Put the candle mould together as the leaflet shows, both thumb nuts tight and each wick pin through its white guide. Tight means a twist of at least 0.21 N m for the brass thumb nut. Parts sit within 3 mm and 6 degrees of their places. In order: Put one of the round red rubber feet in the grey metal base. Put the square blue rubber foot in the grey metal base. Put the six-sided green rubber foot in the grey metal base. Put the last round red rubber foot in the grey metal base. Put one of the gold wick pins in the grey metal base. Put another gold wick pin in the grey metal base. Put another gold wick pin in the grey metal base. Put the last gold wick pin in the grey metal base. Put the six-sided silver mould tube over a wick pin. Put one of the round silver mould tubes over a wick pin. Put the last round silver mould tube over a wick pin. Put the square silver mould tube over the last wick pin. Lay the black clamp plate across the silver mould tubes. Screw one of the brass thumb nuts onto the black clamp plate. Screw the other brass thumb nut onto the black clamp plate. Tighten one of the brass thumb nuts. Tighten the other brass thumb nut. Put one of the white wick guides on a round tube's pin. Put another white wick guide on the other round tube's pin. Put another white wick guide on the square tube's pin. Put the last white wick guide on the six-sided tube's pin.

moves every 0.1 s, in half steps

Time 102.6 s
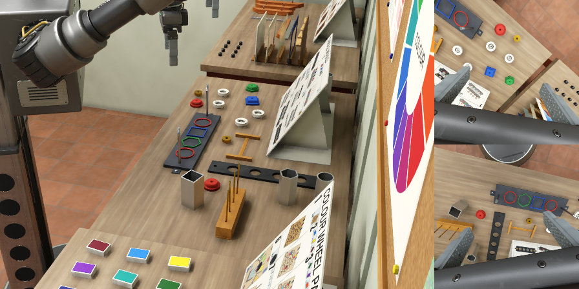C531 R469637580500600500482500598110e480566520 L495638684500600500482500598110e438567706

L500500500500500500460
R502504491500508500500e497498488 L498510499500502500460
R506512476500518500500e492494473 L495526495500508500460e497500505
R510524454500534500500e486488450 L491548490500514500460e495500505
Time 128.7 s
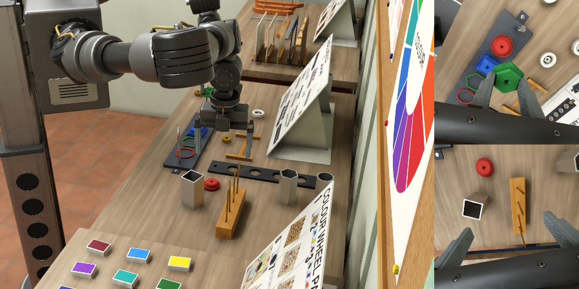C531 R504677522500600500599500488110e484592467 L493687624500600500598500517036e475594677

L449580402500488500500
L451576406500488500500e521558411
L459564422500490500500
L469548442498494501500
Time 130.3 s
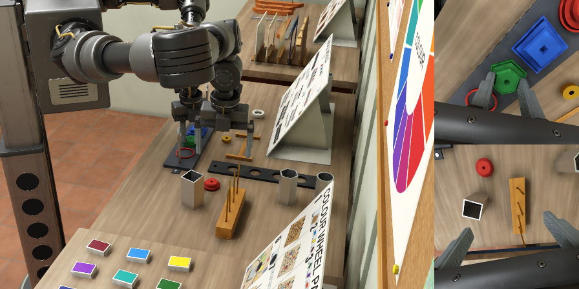C531 R504677522500600500599500489110e484592467 L481714600500600500596500527036e481616654

L500500500500500500500
R500500500500500500460 L500500500500500500520
R500500500500500500460
R500500500500500500460
R500500500500500500463
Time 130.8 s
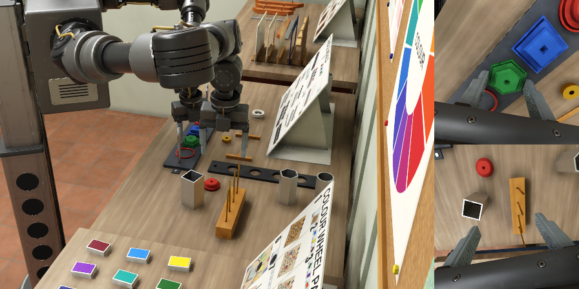C531 R504677522500600500599500489079e484592467 L481714600500600500596500527056e481617654

hold
hold
R499500504
R493504519500498500500
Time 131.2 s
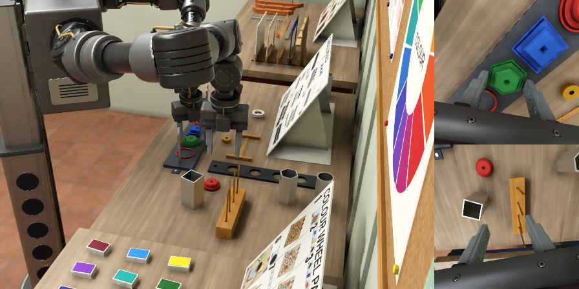C531 R504677522500600500599500488056e484592467 L481714600500600500596500527056e481617654

R488512539499494498500 L501496502
R481526564499490498500 L499480502
R477542581500488500500 L498460507
R475566582500488500500e571516590 L494446523
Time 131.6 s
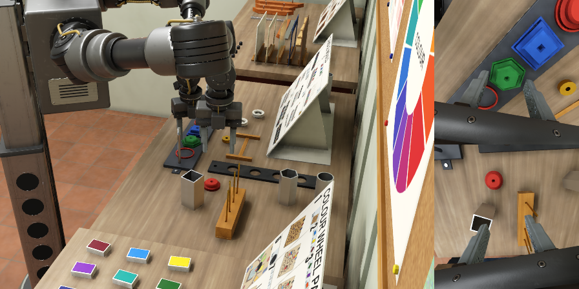C531 R501683534500600500600500495056e493591478 L481710600500600500596500527056e481613655

R477586573500490500500 L490442546
R484596552500494500500 L480454576e492454575
R489596534502496499500 L473464601
R495574518 L470470614
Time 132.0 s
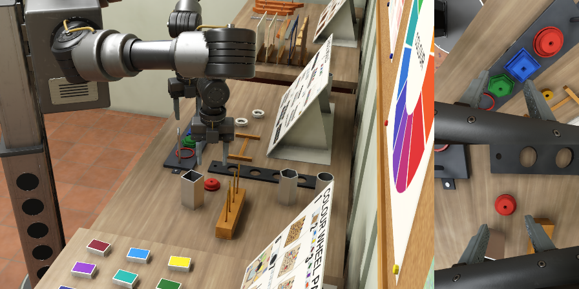C531 R497702546500600499600500500056e506603494 L477700615500600500596500527056e479604670

R496552509502498499500 L467472619
R497526505 L465472620
L467472619e449470614
L468470621e438468617
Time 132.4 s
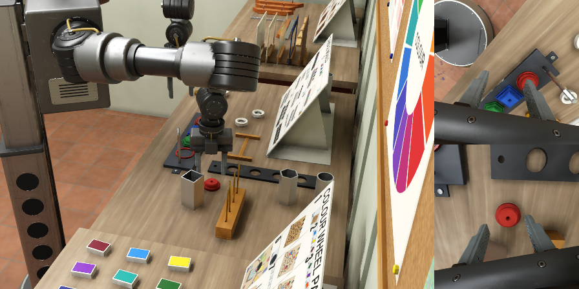C531 R496709547500600500600500501056e508608496 L470694641501600500596499527056e470598696

R499500498 L467472619e427474616
L468472621
L468472621
L469472619
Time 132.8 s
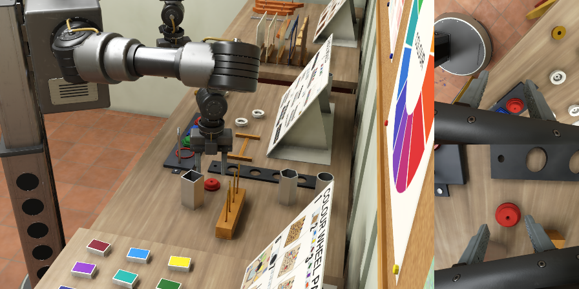C531 R496709547500600500600500501056e508609496 L464688666500600499596500527056e452594721

L467472619e383484593
L467472619e375474579
L469470617502500499500e373482567
L471472612e379500557
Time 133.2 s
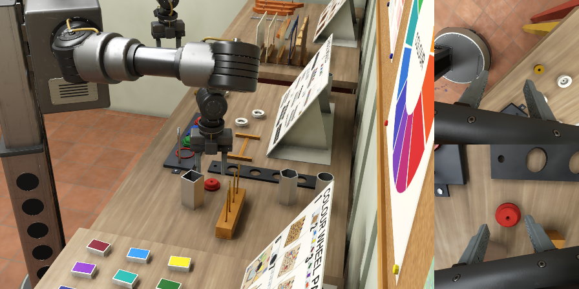C531 R496709547500600500600500501056e508609496 L457682691500600499596500527056e426591739

L473476603
L479482581
L488486553
L497492526
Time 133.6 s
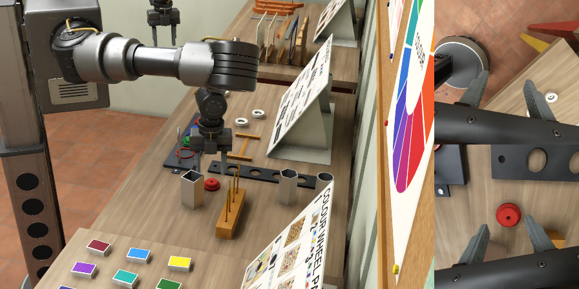C531 R496709547500600500600500501056e508609496 L452678708501600499596500527056e407594747

hold
L500500500
hold
hold
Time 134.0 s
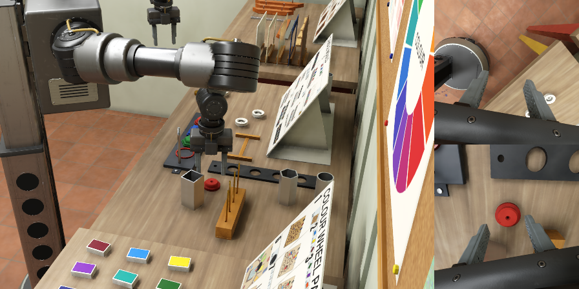C531 R496709547500600500600500501056e508609496 L452677709500600500596500527056e406594747

hold
R501500502
hold
hold
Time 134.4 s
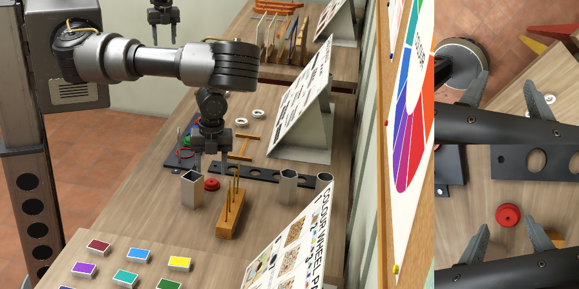C531 R496709547500600500600500501056e508609496 L452677709500600500596500527056e407594747

hold
R501518498
R505536496
R503540497e505526509
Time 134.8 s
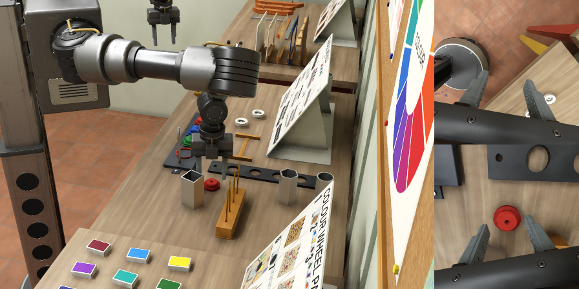C531 R497714547500600500600500501056e508612496 L452677709500600500596500527056e407594747

R502534499
R501520502500500500500
hold
hold
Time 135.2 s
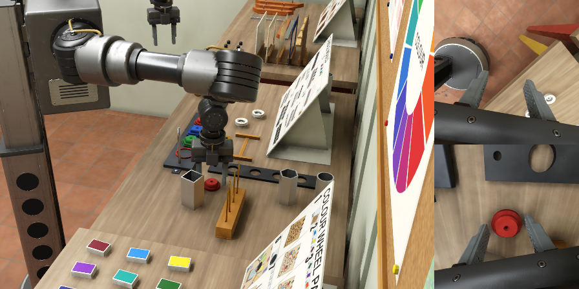C531 R497717547500600500600500501056e509614497 L452677709500600500596500527056e406594747

hold
R499500498500500500460
R500500500500500500460
R500500500500500500460
R500500500500500500460
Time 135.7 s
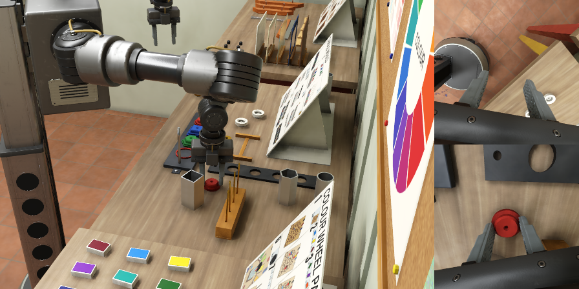C531 R497717547500600500600500501036e509614497 L452677709500600500596500527056e406594747

R500500500500500500464
hold
R500496500
R498480501
R497458505500498500500
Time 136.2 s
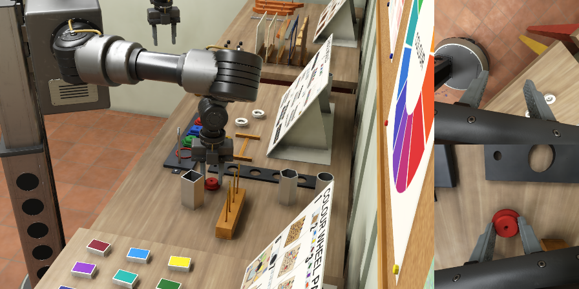C531 R497716547500600500600500501035e508613497 L452677709500600500596500527056e406594747

R489430520500494500500
R480412539500490500500
R468402557500484500500e505414563
R461404569498480501500
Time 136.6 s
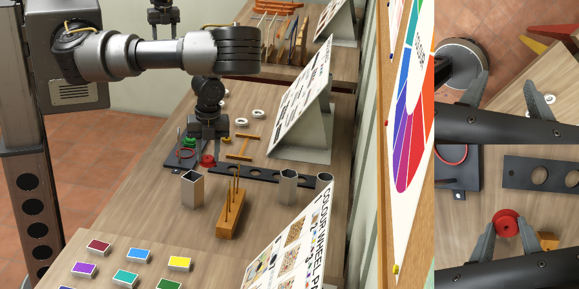C531 R493699554500600501600499508035e509600503 L452677709500600500596500527056e407594747

R459402576498476501500
R458408578501476502500
R454430586501476502500
R449452591500474500500e488444612
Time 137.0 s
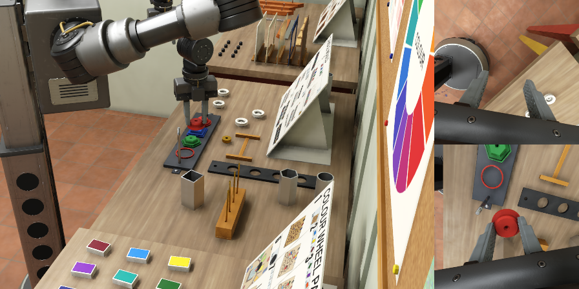C531 R484680571500600500597500525035e507582522 L452677709500600500596500527056e407594747

R456484581500476500500e492472604
R466514564501482502500e501504585
R481554536501490502500
R493584512
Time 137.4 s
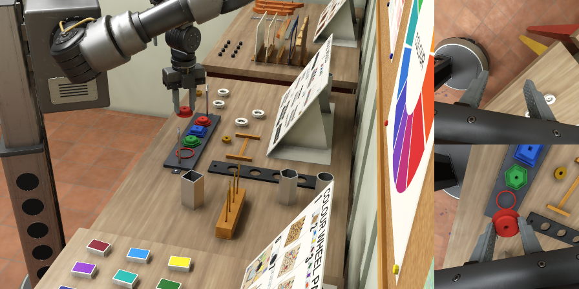C531 R476682585500600499592500538035e508582542 L452677710500600500596500527056e407594747

R498604501502498499500
R499606498
R500582500
R500556500e507554510
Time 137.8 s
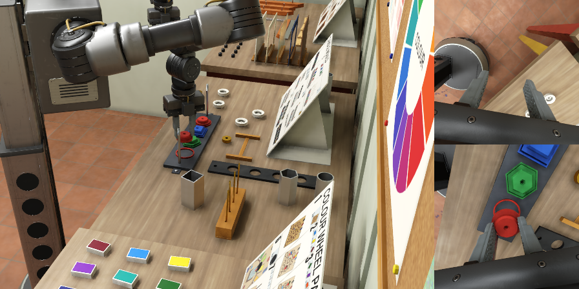C531 R476703585500600500592500539035e513602548 L452677709500600500596500527056e407594747

R499528498e502524506
Re501506502
hold
hold
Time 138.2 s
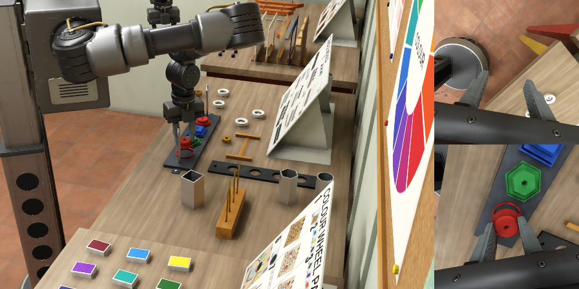C531 R476706585500600500592500539035e513605549 L452677709500600500596500527056e407594747

R500518500
R499536498
R499540496
R501530498
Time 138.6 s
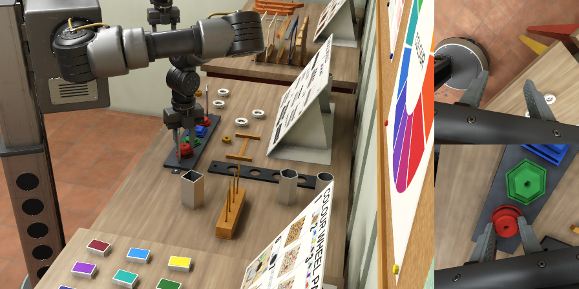C531 R476712584500600500592500539035e514611549 L452677710500600500596500527056e407594747

R500516500
hold
hold
R499502498
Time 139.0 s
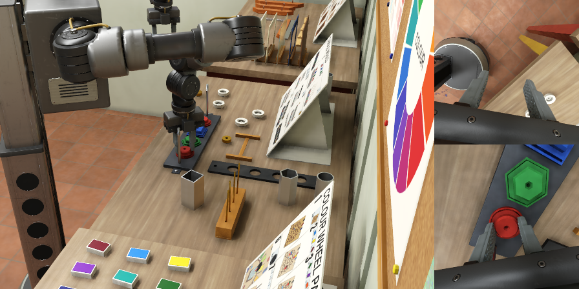C531 R476714584500600500592500539035e514613549 L452677710500600500596500527056e407594747

R499502498500500500521
hold
hold
hold
hold
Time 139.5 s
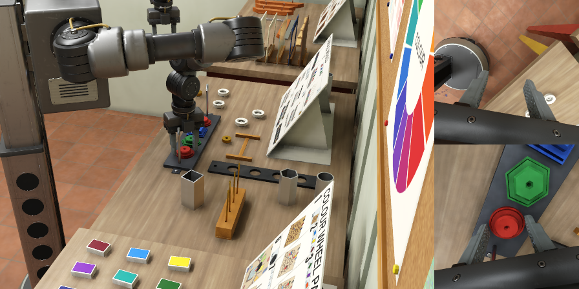C531 R476715584500600500592500539056e514613549 L452677709500600500596500527056e407594747

hold
R500496500
R500478500
R500456500
R502426499
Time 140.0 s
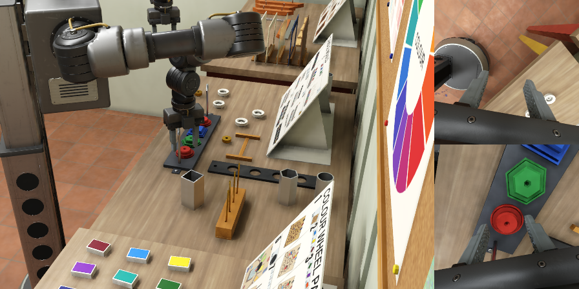C531 R476710584500600500592500539056e514609548 L452677709500600500596500527056e407594747

R503400495e487400477
R507390490e481388462
R511392480e476396444
R523418464e481428424
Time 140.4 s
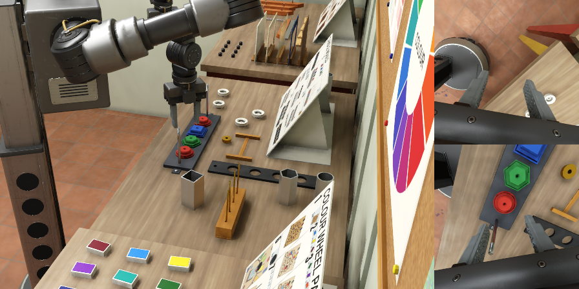C531 R478688582501600500592499539056e510587541 L452677710500600500596500527056e407594747

R537450446499498502500e487460404
R552478421e491488380
R564496403e488508362
R568504395500498500500e481524358
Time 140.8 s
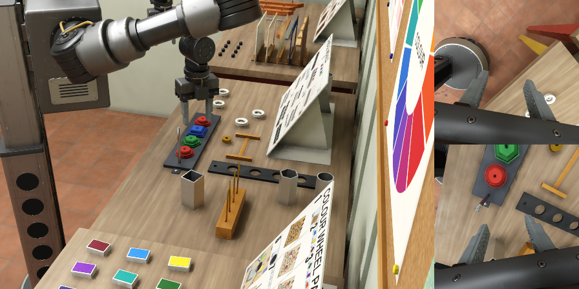C531 R488681567500600500592500540056e507584516 L452677710500600500596500527056e407594747

R570504395e470526363
R568506395e461522378
R568506395499498498500
R565506400
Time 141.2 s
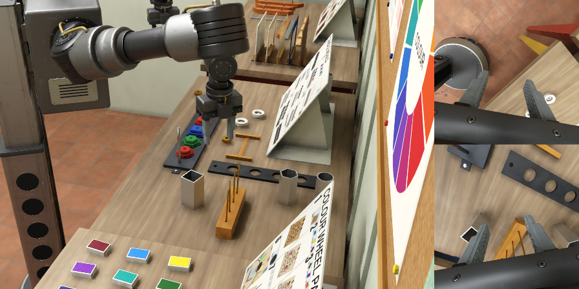C531 R503683544500600501591500541056e499589488 L452677709500600500596500527056e407594747

R559506408
R548506428498498501500
R532504451
R517500479
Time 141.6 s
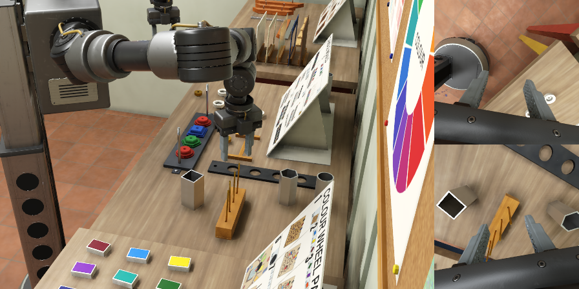C531 R513684529499600501590501543056e492594476 L452677709500600500596500527056e407594747

hold
hold
R500500500
R500500500499500498466
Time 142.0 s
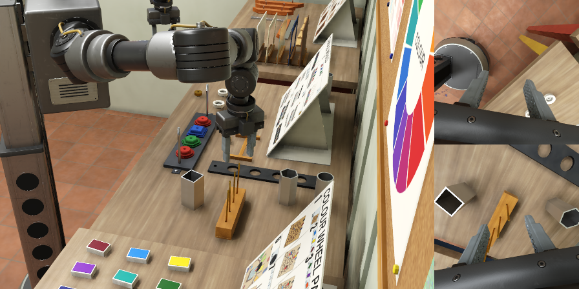C531 R513684528500600500590500543056e492594475 L452677710500600500596500527056e407594747

hold
R500500500500500500500
hold
hold
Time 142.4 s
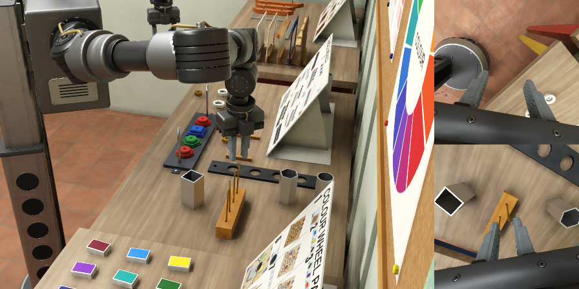C531 R514684528500600500590500543022e492594475 L452677709500600500596500527056e407594747

hold
R500502500
R502514501
R505532503
R504552501e513520509
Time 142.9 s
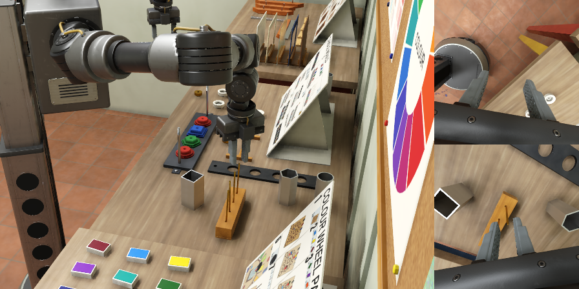C531 R514688528500600500590500543022e493596476 L452677709500600500596500527056e407594747

R502564499
R500564500
R500560500
R500546500
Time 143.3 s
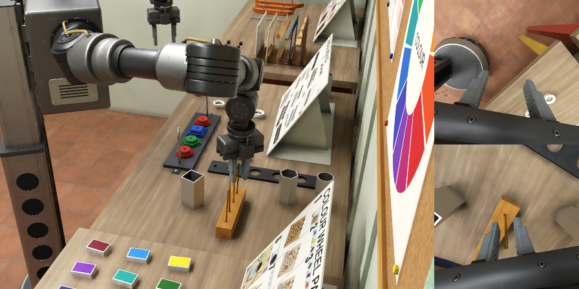C531 R514702528500600500590501543022e497603478 L452677709500600500596500527056e407594747

R500532500
R500516500
Re498512494
hold
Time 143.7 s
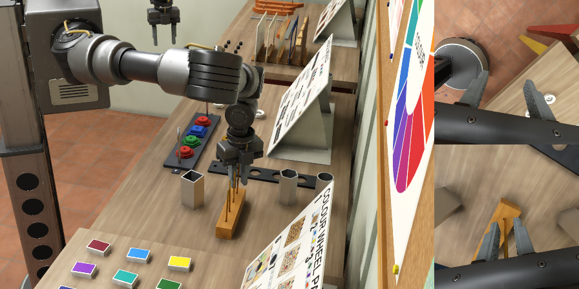C531 R514705528500600500591500543022e497606478 L452677709500600500596500527056e407594747

hold
R500500500500500500478
hold
hold
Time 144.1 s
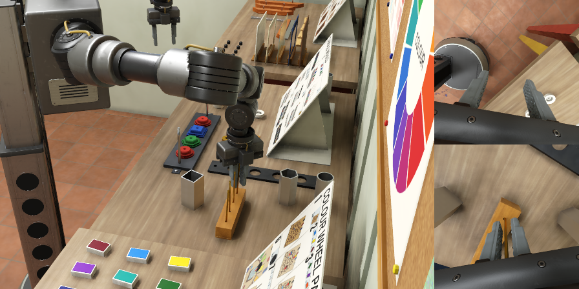C531 R514705528500600500591500542008e497607478 L452677709500600500596500527056e406594747

hold
hold
hold
R502496501
R502476501
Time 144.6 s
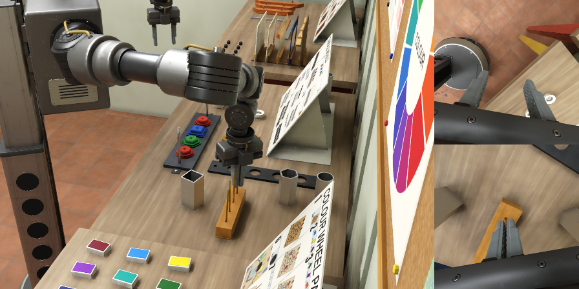C531 R514705528499600500591501543003e497607478 L452677709500600500596500527056e407594747

R503452503
R500432515
R496428530
R487452564e520462542
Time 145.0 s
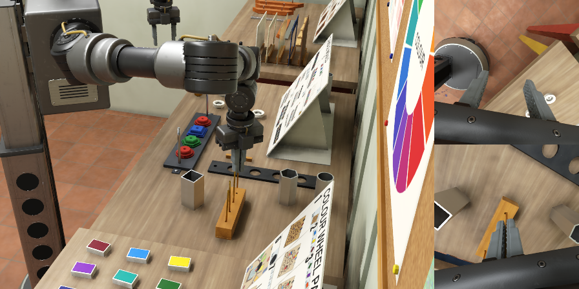C531 R514693531500600500591500543004e496600478 L452677709500600500596500527056e406594747

R477480594500502500500e543472579
R471496618e555482607
R469504632e554488624
R465506635
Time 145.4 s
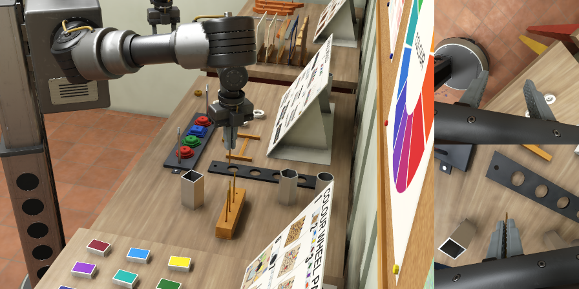C531 R508691554500600500591500542003e507595500 L452677709500600500596500527056e407594747

R467504634500502500500
R467502632
R467504634e514500639
R465504635e504502638
